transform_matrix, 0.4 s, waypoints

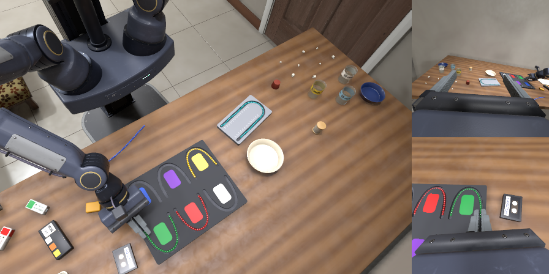R 632 -263 28, 66 2 -75, 2 -100 -1, 4. L 206 404 278, 98 -18 -7, -17 -98 11, 110. Camera 777 -225 775, -30 33 -89, 65 75 6
right matrix: 0.747 0.021 0.665 0.632 0.012 -1.000 0.018 -0.263 0.665 -0.005 -0.747 0.028; gripper: 0.004
left matrix: 0.091 -0.174 0.981 0.206 0.100 -0.978 -0.182 0.404 0.991 0.115 -0.071 0.278; gripper: 0.110

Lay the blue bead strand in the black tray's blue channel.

right matrix: 0.746 0.012 0.666 0.632 0.008 -1.000 0.009 -0.262 0.666 -0.001 -0.746 0.029; gripper: 0.017
left matrix: 0.090 -0.174 0.981 0.206 0.100 -0.978 -0.182 0.404 0.991 0.115 -0.070 0.278
